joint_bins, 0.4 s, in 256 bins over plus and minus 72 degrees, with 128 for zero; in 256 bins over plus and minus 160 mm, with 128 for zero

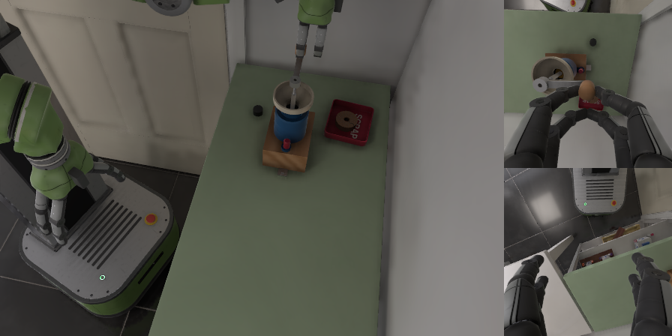R joints -17 -45 85 78 105 165 32, 374 -108 236, 0 0 -100, 0 100 0, 126, tips 18 -74 147, 18 74 147, -18 74 147, -18 -74 147. L joints 26 20 46 52 105 165 9, 541 425 265, 0 -1 -100, -35 94 -1, 15, tips 19 14 146, 18 -17 147, -18 -5 142, -18 4 142. Torso joints 761. Base. Camera 824 -256 918, -29 45 -84, 85 53 0

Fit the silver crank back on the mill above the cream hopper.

128 128 128 128 128 128 128 255 128 128 128 128 128 128 128 128 128 128 128 128 129 127 125 129 141 115 139 2 128 128 128 128 128 128 128 128 128 128 128 128 128 128 128 128
